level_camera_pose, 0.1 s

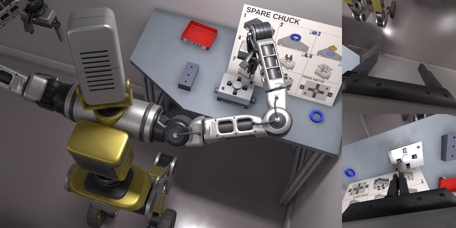R 260 1240 838, 0 100 0, -93 0 38, 4. L -475 1174 961, 0 100 0, -95 0 31, 110. Base. Camera 1408, -2 88 47, 100 2 0
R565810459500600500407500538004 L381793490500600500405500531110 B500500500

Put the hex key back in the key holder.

R554808461500600500421500562000
